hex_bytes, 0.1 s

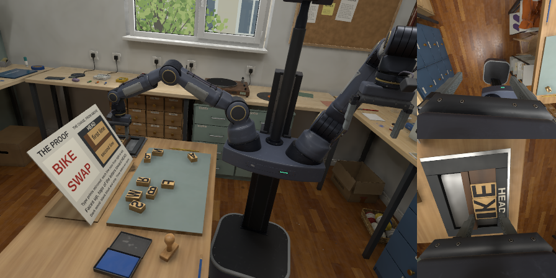R -409 627 1189, 0 100 0, -100 0 6, 54. L 464 252 628, 0 100 0, -96 0 28, 110. Base. Camera 667, 4 45 89, 100 -8 0

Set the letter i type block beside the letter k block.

8017FF7C88008008006A6800800800800800800000800800800
